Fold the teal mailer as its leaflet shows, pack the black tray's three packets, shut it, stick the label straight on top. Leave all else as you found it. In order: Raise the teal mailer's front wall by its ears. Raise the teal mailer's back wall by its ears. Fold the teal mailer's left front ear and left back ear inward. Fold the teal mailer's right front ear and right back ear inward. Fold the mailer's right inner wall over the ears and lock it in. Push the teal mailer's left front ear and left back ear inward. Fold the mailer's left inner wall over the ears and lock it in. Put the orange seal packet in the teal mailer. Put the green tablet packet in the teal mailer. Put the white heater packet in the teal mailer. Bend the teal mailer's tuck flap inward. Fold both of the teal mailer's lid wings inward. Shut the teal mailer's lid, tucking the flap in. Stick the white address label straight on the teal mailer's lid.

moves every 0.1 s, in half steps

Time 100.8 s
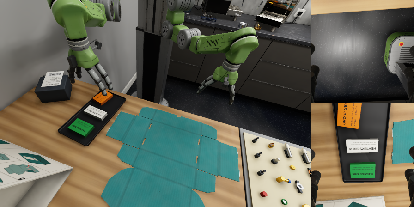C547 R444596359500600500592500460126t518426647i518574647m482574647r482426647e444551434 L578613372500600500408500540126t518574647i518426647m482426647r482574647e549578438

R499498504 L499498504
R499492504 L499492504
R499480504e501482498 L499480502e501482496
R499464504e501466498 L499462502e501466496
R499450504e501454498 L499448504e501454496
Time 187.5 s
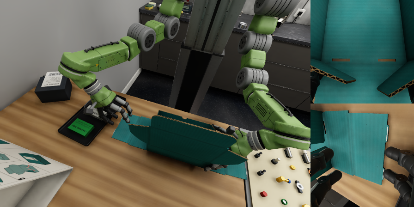C547 R472624340553584484420555523071t519453646i518540647m482540647r482460646e490569408 L562630312438576518530501595126t518590636i518410637m482438647r482569646e612591377

R495518503503500511500t500509500i500489500m500494500r500510500
R496516501503502511500t500510500i500495500m500495500r500505500
R497516501503502511500t500512500i500496500m500496500r500504500
R501516503503500511500t500503500i500494499m500493499r500506499
R504514501t500510498i500481495m500481495r500519495
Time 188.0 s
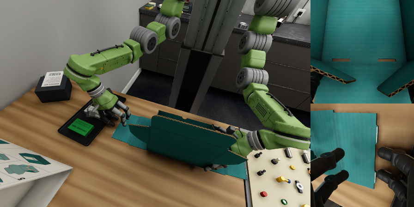C547 R471629340543589486415545525043t519469647i518528647m482529647r482472646e492572409 L562630312438576518530501595126t518590636i518410637m482438647r482569646e612591377

R504512499501500504500t500503500i500499500m500499500r500500501
R507510498t500508499i500495499m500494499r500505499
R509506497t500499501i500510502m500509502r500491502
R511502497r500494501
R511500497
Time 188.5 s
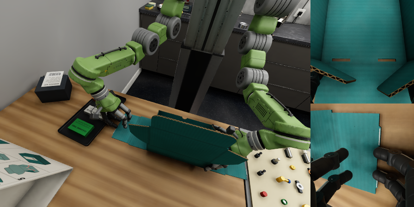C547 R473631340541590487414544526035t519473646i518524646m482524646r482475646e494574409 L562630312438576518530501595126t519590636i518410637m482438647r482569646e612591377

R509500499498500493500i500504501m500505501
R504500501495500482500i500503501
R497500503493500475500m500503501
R493500502492500470500m500503501
R493496502494500473500i500502501
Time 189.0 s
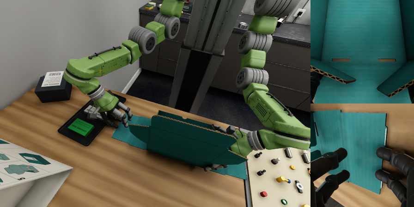C547 R474630339554582483421557523039t519472647i518527646m482527646r482472647e490571408 L562630313438576518530501595126t519590636i518410637m482437647r482569646e612591376

R495490503493500477500
R499482502495500484500i500502501
R502472501i500501500
R507468498i500499500m500499500
R513466498i500499499e508490500
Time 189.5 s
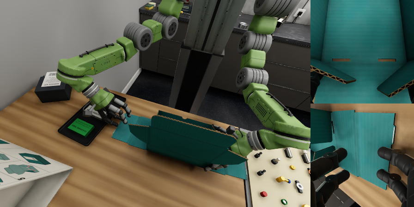C547 R474624339564575480428567521041t519472647i518529647m482530647r482472647e486567408 L562630312438576518530501595126t519590636i518410637m482438647r482569646e612591377

R518466497499500497500e508490500
R520466496498500493500m500499500e504490499
R523472494497500489500e501492496
R523478493495498482500e497502495
R504486499e489502495
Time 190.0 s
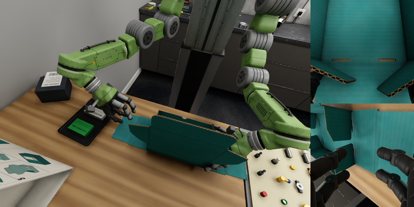C547 R480616338569569479434573519040t519472647i518528646m482528647r482472647e488566408 L562630312438576518530501595126t519590636i518410637m482438647r482569646e612591377

R465500510501500503500e480498496
R445526516504500514500e480504496 Le499502497
R450566514506500521500
R468570509505500518500
R486540506
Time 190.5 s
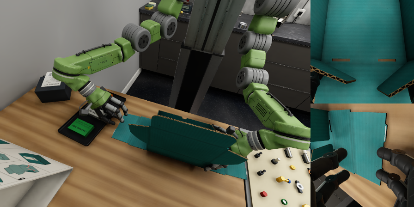C547 R470625341564575481428566521040t519472647i518528646m482528647r482472647e484570407 L562630312438576518530501595126t518590636i518410637m482438647r482569646e612591377

hold
hold
hold
hold
hold
R503500499
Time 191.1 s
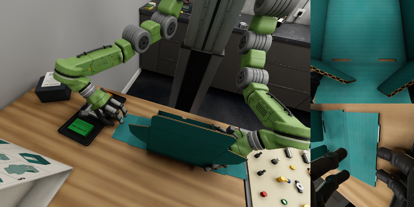C547 R469627341562577481426564521040t519472647i518528646m482528647r482472647e484571407 L562630312438576518530501595126t519590636i518410637m482438647r482569646e612591377

hold
hold
hold
R507508498504500514500
R514514496509500526500
R518516495509500530500
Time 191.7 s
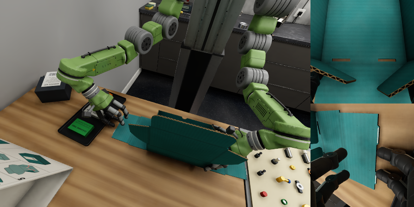C547 R470629340557581483423559523040t519472647i518528646m482528647r482472647e488572408 L562630312438577518530501595126t518590636i518410637m482438647r482569646e612591377

R516516495509500530500
R516512497507500523500
R513506498504500514500
R513504498501500504500
R511502497499500497500
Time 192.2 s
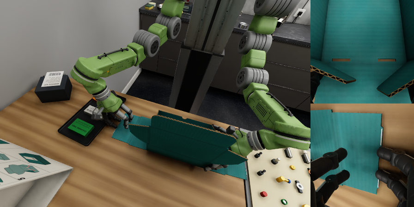C547 R474631339539591488412541526040t519472647i518528646m482528646r482472647e495576409 L562630312438576518530501595126t519590636i518410637m482437647r482569646e612591377

hold
R507504498i500498500
Rm500498500
hold
Rm500497500
R507504498499500491500i500496500
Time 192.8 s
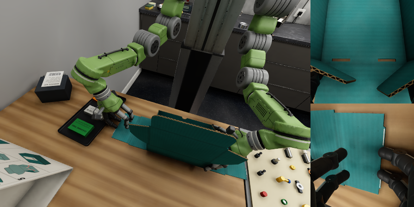C547 R474631339539591488413541526042t519472647i518530646m482530647r482472647e495575409 L562630313438576518530501595126t519590636i518410637m482437647r482569646e612591376

R509504499497500484500m500496500
R506502500493500477500m500495500
R504502501491500470500i500494500m500494500
R504502501490500465500i500493500m500493499
R504502499491500468500i500492500m500492499
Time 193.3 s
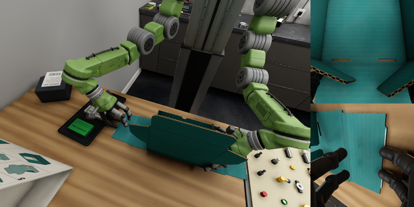C547 R473630340557580482423560523044t519472647i518532647m482532647r482472647e489573408 L561630313438577518530501595126t518590636i518410637m482437647r482569646e612591376

R506502500491498470500m500491499
R509502499492498472500i500491499m500490499
R511504497496500480500i500489499
Rm500489499
Ri500488498m500488498
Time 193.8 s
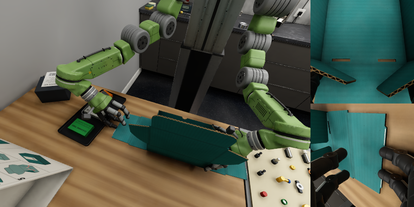C547 R472629340567571480432570520043t519472647i518531647m482531647r482472647e484570407 L562630312438577518529501596126t518590636i518410637m482437647r482569646e612591377

Ri500488498m500488498
Ri500487498m500487498
R516502497
R515498498497500491500i500487498m500487497
R513492498495500488500i500486498m500486497
R514484496i500486497
R516476497i500486497m500486497
